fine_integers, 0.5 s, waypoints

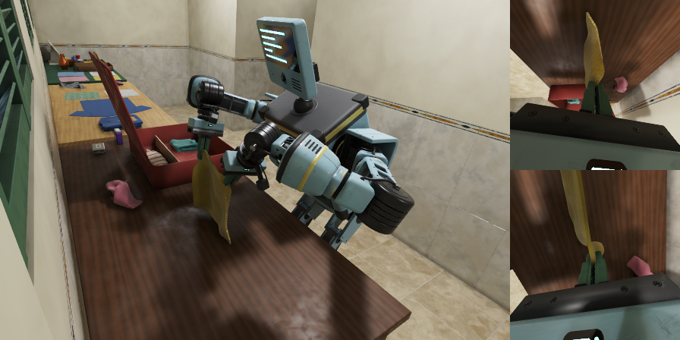R 497 -63 229, 24 17 -95, 97 -1 25, 3. L 495 132 230, 11 -58 -81, 97 -11 21, 4. Base. Camera 857 801 654, -50 -74 -45, -85 53 6
49663,-6308,22946,21414,21760,4603,306,49463,13173,22974,19643,16514,-4087,395,0,0,0

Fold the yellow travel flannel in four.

54706,-6248,19150,21810,22154,3941,126,54431,13236,19195,19749,16665,-4650,274,-2,1,1
